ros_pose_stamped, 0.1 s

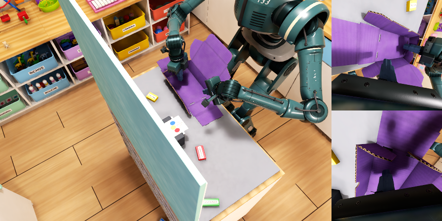R 435 -52 844, -1 18 -98, -88 -46 -8, 0. L 405 111 896, 2 -64 -77, -7 -77 64, 0. Base. Camera 869 644 1859, -23 -48 -85, -85 52 -6
right_pose: {position: {x: 0.4345, y: -0.0520, z: 0.8444}, orientation: {x: -0.853, y: 0.514, z: 0.049, w: 0.074}}
right_gripper: {position: 0.0000}
left_pose: {position: {x: 0.4047, y: 0.1112, z: 0.8956}, orientation: {x: 0.940, y: -0.028, z: 0.019, w: 0.340}}
left_gripper: {position: 0.0000}
base: {forward: 0.0000, left: 0.0000, turn_left: 0.000}

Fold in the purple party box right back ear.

right_pose: {position: {x: 0.4236, y: -0.0458, z: 0.8368}, orientation: {x: -0.755, y: 0.643, z: 0.076, w: 0.098}}
left_pose: {position: {x: 0.3662, y: 0.1643, z: 0.8861}, orientation: {x: 0.912, y: -0.026, z: 0.034, w: 0.407}}
base: {forward: 0.0001, left: -0.0001, turn_left: -0.001}
